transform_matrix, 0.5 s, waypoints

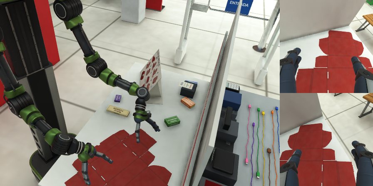R 706 -131 214, 67 7 -74, 1 -100 -9, 126, tips 0 -75 146, 12 74 147, -12 74 147. L 727 213 215, 66 -14 -74, -13 -99 7, 126, tips 0 75 145, 12 -74 147, -12 -74 147. Base. Camera 1231 -497 1261, -49 59 -65, 74 67 6
right matrix: 0.743 0.007 0.669 0.706 -0.052 -0.996 0.068 -0.131 0.667 -0.085 -0.740 0.214; gripper: 0.126; thumb: 0.000 -0.075 0.146; index: 0.012 0.074 0.147; middle: -0.012 0.074 0.147
left matrix: 0.741 -0.126 0.660 0.727 -0.046 -0.989 -0.137 0.213 0.670 0.072 -0.739 0.215; gripper: 0.126; thumb: 0.000 0.075 0.145; index: 0.012 -0.074 0.147; middle: -0.012 -0.074 0.147
base: 0.000 0.000 0.000

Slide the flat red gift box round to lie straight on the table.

right matrix: 0.743 0.007 0.669 0.707 -0.047 -0.997 0.063 -0.126 0.668 -0.078 -0.740 0.214
left matrix: 0.741 -0.127 0.660 0.727 -0.042 -0.989 -0.143 0.218 0.670 0.078 -0.738 0.214; middle: -0.012 -0.074 0.146
base: 0.000 0.001 0.001
